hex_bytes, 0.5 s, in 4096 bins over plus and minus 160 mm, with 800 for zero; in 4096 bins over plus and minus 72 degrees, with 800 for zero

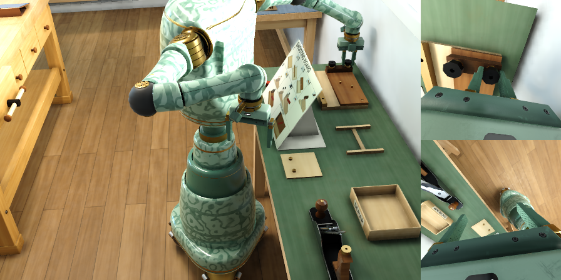R 79 859 1158, -1 100 1, -95 -1 32, 110. L 601 1085 2045, 0 100 0, 100 0 -3, 32. Base. Camera 1157, -3 59 80, 100 4 0

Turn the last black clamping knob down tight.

8008008008008008000008027FE7F4805804E42FFE800800800
